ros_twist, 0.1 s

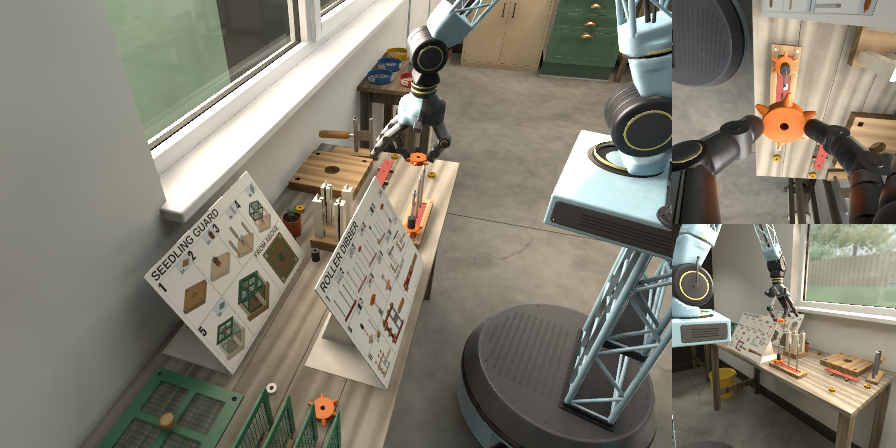R 516 146 295, 3 -12 -99, 97 26 0, 41, tips 0 -33 176, 30 113 166, 0 31 178, -30 113 166. Camera 125 1133 877, 44 -66 -61, -84 -54 -3

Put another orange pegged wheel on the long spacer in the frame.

twist: {linear: {x: -0.012, y: -0.042, z: -0.134}, angular: {x: -0.01, y: 0.00, z: -0.07}}
gripper: {position: 0.025}
thumb: {thumb_x: 0.000, thumb_y: 0.000, thumb_z: 0.000}
index: {index_x: 0.000, index_y: -0.040, index_z: 0.029}
middle: {middle_x: 0.000, middle_y: -0.014, middle_z: -0.004}
ring: {ring_x: 0.000, ring_y: -0.039, ring_z: 0.024}
